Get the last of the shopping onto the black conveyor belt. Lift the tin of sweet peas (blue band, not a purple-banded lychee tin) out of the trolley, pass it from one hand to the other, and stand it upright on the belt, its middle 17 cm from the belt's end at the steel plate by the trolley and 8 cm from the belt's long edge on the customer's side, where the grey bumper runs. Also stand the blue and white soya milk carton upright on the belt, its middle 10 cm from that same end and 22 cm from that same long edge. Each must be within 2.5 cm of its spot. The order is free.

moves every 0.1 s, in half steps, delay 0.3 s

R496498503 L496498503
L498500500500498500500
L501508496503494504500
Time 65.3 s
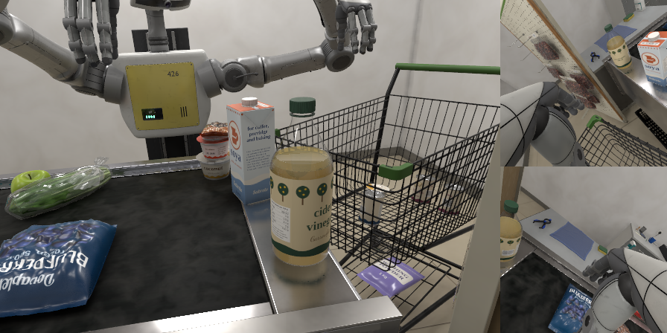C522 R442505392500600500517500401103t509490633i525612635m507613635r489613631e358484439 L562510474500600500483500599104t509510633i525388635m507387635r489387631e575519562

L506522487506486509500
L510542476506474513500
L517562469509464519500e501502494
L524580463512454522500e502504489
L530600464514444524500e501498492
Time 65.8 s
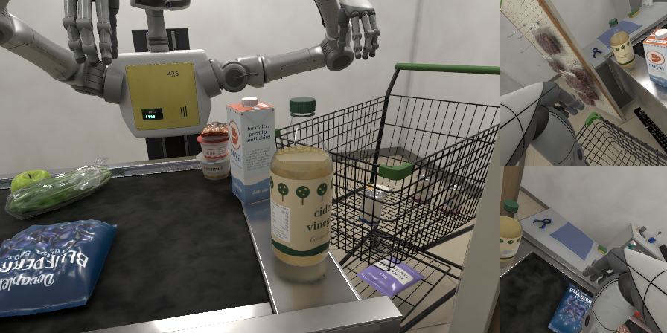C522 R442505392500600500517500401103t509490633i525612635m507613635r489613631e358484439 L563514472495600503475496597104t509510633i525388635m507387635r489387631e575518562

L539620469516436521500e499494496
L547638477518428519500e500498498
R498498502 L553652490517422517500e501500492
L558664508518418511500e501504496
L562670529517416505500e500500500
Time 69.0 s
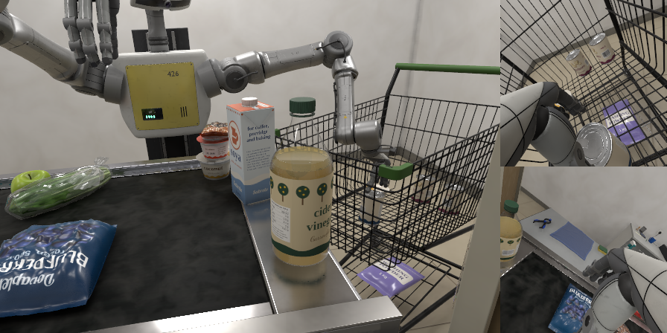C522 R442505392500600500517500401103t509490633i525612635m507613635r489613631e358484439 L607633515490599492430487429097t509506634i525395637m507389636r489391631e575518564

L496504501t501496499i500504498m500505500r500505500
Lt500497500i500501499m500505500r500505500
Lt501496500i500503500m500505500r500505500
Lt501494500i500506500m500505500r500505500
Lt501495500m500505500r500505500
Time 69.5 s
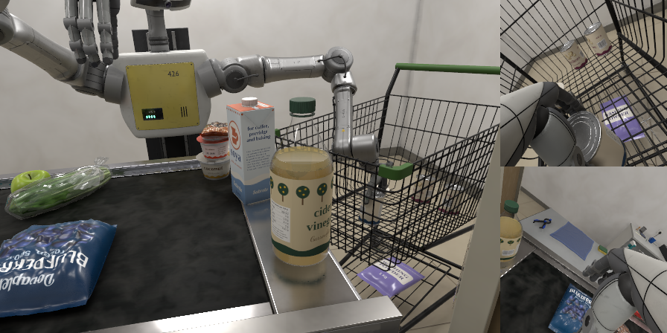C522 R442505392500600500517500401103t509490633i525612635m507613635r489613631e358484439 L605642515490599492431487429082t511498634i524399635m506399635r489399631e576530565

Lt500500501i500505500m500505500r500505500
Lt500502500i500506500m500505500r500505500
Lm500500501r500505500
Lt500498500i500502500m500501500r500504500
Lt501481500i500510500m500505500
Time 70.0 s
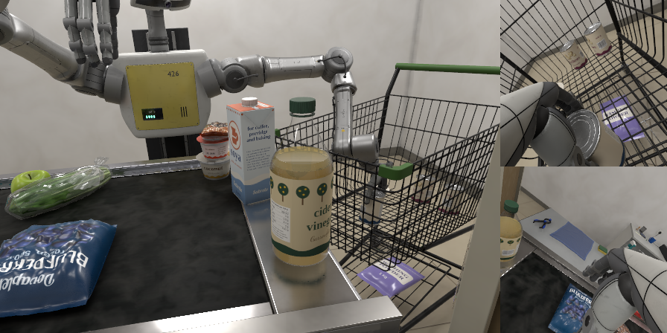C522 R442505392500600500517500401103t509490633i525612635m507613635r489613631e358484439 L605642515490599492431487429072t511494634i524405635m506406635r489406631e576530565

Lt502464495i499519498m500511498
Lt503456491i499526497m500514498
Lt503458491i498526496
Lt503456490i498529495m500518497r500503500
Lt503457490i497530495r500504500
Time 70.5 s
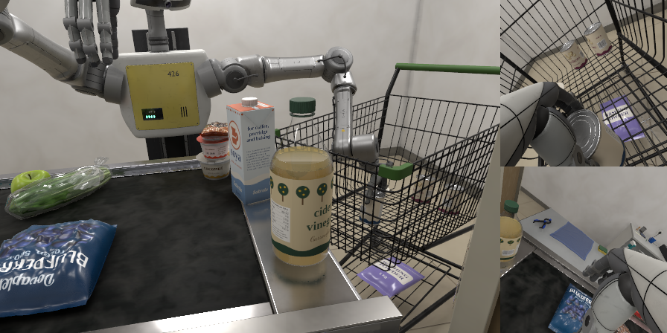C522 R442505392500600500517500401103t509490633i525612635m507613635r489613631e358484439 L605642515490599492431487429067t512490634i525408635m506407635r489412631e576530565

Lt503457490r500506499
Lt503456489r500506499
L498494502t503456489
L501476504t503456489
L503452504t503456489
L505424505500504500500t503455489r500505500
L503402504500508500500t503455489
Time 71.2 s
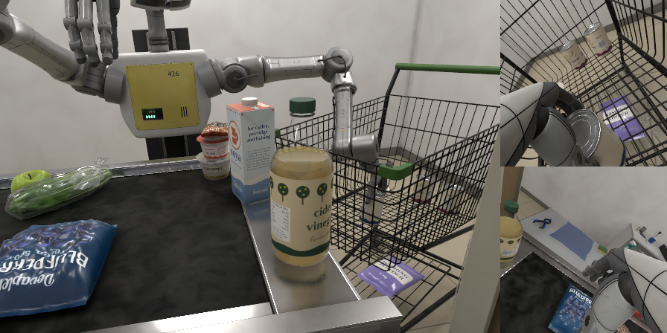C522 R442505392500600500517500401103t509490633i525612635m507613635r489613631e358484439 L605642515490599492431487429066t512490634i526409635m507408636r489414631e576529566

L500390500500516498500t503455489i497528495
L499386494500522498500t503455489
L496384491500530500500t503455489
L492384487500536500500t503455489r501505499
L490386488498538498500t503455489
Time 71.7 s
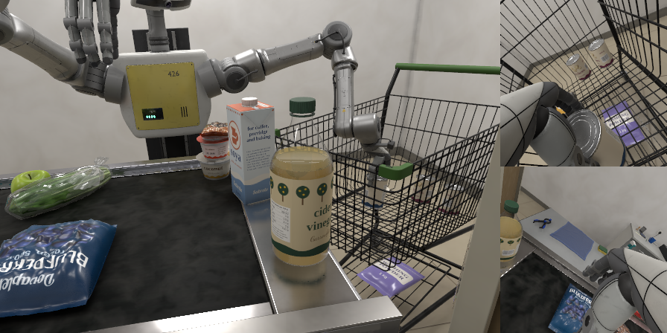C522 R442505392500600500517500401103t509490633i525612635m507613635r489613631e358484439 L607623515490599492426487434066t512491634i525409635m506408636r488414631e572504560

L492386487498538498500t503455489e430406492
L492386487500538498500t503455489e437426524
L492386487500536498500t503455489e446446550
R496498503 L490390488500536498500t503455489e453462567
L489390486500538498500t503455489e459476575
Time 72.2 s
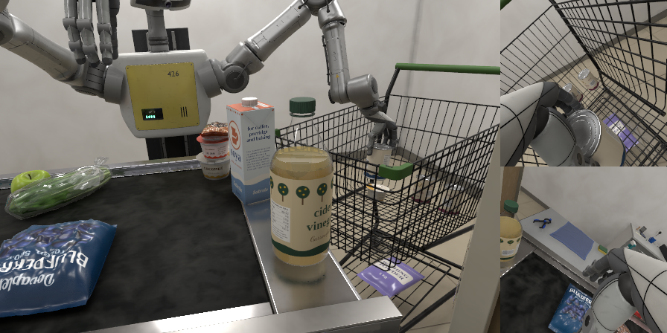C522 R442505391500600500517500401103t509490633i525612635m507613635r489613631e358484439 L605594512489599494409488461066t512491634i525409635m506408636r489414631e554471552

L485396484498538498500t503455489e466490579
L480400481498538498500t503455489e476506582
L476406480500538498500t503455489e488522581
L472412479500538498500t503455489e497534576
L467420477498538498500t503455489e504540566
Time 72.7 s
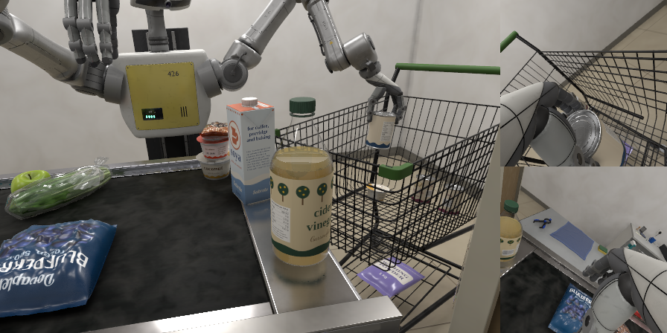C522 R442505392500600500517500401103t509490633i525612635m507613635r489613631e358484439 L602565508490599497401490495066t512491634i525409635m506408636r489414631e540460570

R499498504500500498500 L461424475498538498500t503455489e512544555
R507502517499502494500 L456430471500538498500t503455489e520548543
R520504531498506486500 L452436470500538498500t503455489e526552534
R535508549498510478500 L448442469500538498500t503455489e533556525
R546512563497514472500 L445446467498538498500t503455489e530544511
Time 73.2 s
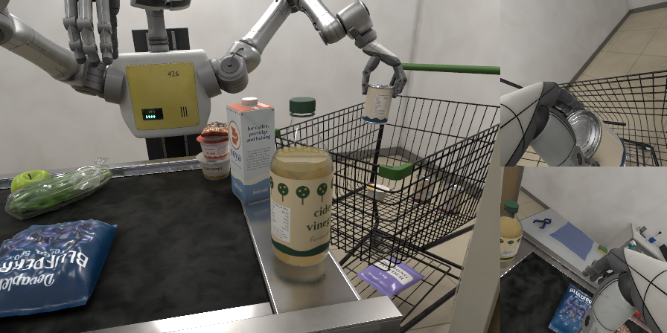C522 R442505392500600500517500401103t509490633i525612635m507613635r489613631e358484439 L595543502491600499405492530066t512491634i525409635m506408636r489414631e538468591

R552514572497516470500 L441452464498538498500t503455489e524526500
R554514576496516468500 L434458463498538498500t502455489e521516490
R559516579498514466500 L430464462500538498500t502455489e524514486
R561518580498514466500 L426470461500538498500t502455489e527516479
R561518580498516466500 L423474457498538498500t502455489
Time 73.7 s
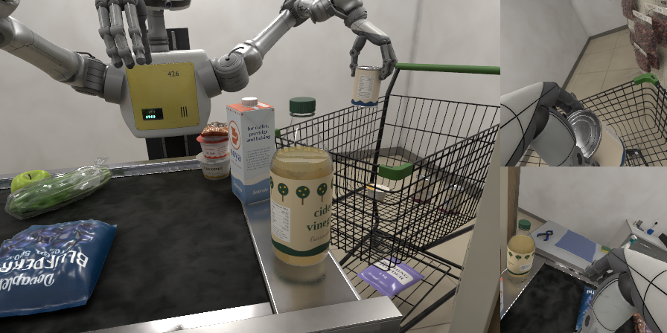C522 R454507405520598496506495400103t509490633i525612635m507613635r489613631e358485438 L581529493494600500422495562066t512491634i525409635m506408636r489414631e544480597

R562518582498516466500t500501500i500499500m500498500r500498500 L419480456498538500500t502455489
R564518584498516466500t500503501m500499500r500497500 L415484454498538500500t502455489
R564518584498516466500t500514503i500492502m500495500 L412488453498538500500t502455489
R564518586496516468500t500502500i500498500m500499500 L410488453498538498500t502455489m500516497
R564520586496516468500t500498499m500499500 L410490453498538498500t502455489
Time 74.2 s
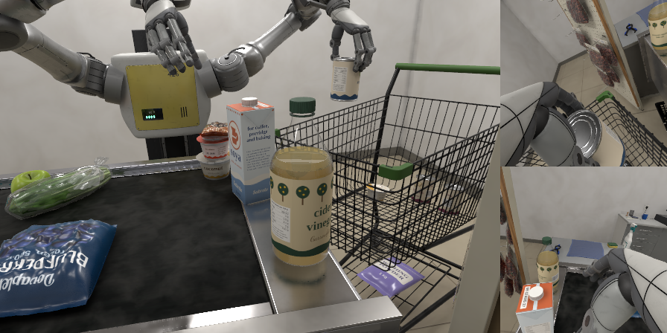C522 R472512426549587488490492401103t509490633i525612635m507612635r489613631e367487437 L562522482496600501448497585066t512491634i525409635m506408636r489415631e551484592

R566520586496514468500i500503499e603510520 L410490453498538500500t502455489
R566520584498514468500e603496532 L410490453498536500500t502455489
R563518580499514470500t500499500e595462554 L415492454498536500500t502455489
R556516575497512474500e587454564 L422492461498534500500t502455489
R543512559496510480500e569466557 L436490471498526500500t502455489
